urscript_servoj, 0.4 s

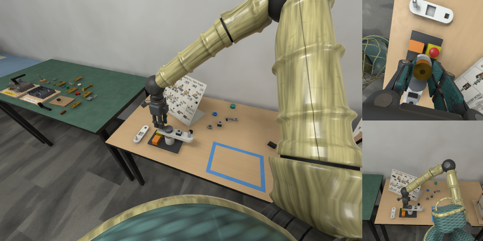R joints 130 22 40 114 -62 -50 13, 655 -56 162, 1 1 -100, 79 -61 0, 35. Torso joints 646. Base. Head -16 45. Camera 128 -23 697, 68 -19 -71, -27 -96 0
servoj([2.2628, 0.3770, 0.7053, 1.9923, -1.0845, -0.8678, 0.2299])
rq_move(175)
set_torso([0.646])
set_base([0.000, 0.000, 0.0000])
set_head([-0.2784, 0.7862])

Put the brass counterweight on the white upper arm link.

servoj([2.2523, 0.3685, 0.6959, 1.9917, -1.0950, -0.8512, 0.2370])
rq_move(197)
set_base([0.000, 0.000, -0.0003])
set_head([-0.2765, 0.7858])
